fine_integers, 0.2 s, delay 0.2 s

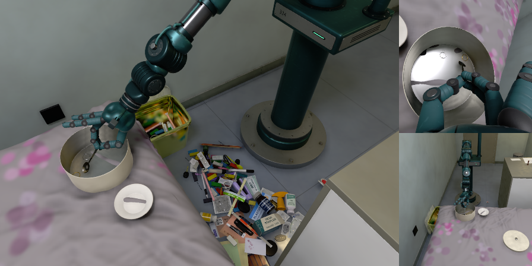R 953 56 644, 76 0 -66, 49 -67 56, 0, tips 0 -9 139, 35 103 129, 12 -1 142, -12 1 141, -35 103 129. Camera 997 675 1346, -35 -54 -77, -84 54 0
95275,5643,64366,23659,10501,10810,0,0,-927,13921,3454,10294,12888,1151,-77,14158,-1151,74,14118,-3455,10286,12896

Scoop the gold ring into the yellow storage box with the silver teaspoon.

95499,5606,63869,23606,10553,10855,0,0,-279,13600,3455,10485,12674,1152,-1236,13389,-1151,-94,14056,-3455,10484,12676
